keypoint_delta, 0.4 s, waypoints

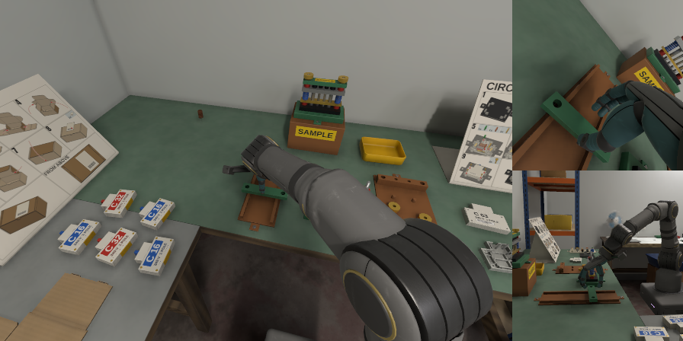R 24 492 468, 0 100 0, 24 0 97, 39, tips 13 13 104, 18 65 105, 3 65 105. Base. Camera 1345, 0 69 73, 100 0 0

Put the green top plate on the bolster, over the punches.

R501527499498500502497499502t500500500i500500500m500501500 B500500500
